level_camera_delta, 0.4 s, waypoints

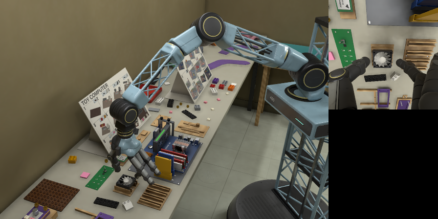R -136 945 1134, 1 100 0, 91 -1 -41, 67, tips 0 -46 176, 30 122 160, 0 44 178, -30 122 159. Camera 1015, 1 50 87, 100 -1 0

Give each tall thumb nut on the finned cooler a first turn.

R551461564499522498466t500518500i500502498m500482500r500503498
